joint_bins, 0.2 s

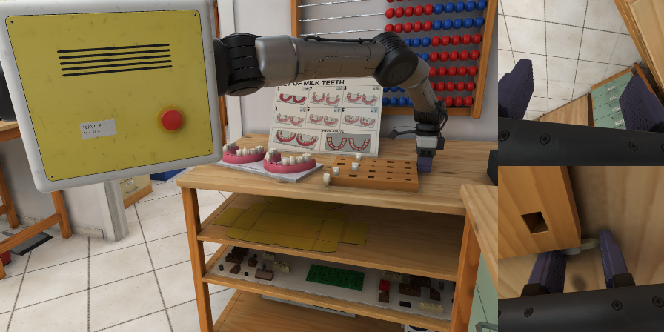R joints 69 94 -124 47 137 -55 70, 138 -867 794, 1 0 -100, 72 -69 0, 39. L joints 108 20 -86 102 109 -96 84, 449 15 1140, 0 0 -100, 0 -100 0, 94. Torso joints 296. Base. Camera -673 18 1196, 89 -32 -32, -36 -93 -6

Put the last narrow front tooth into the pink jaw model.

130 138 149 137 102 118 139 84 128 128 128 128 128 128 128 255 128 128 128 128
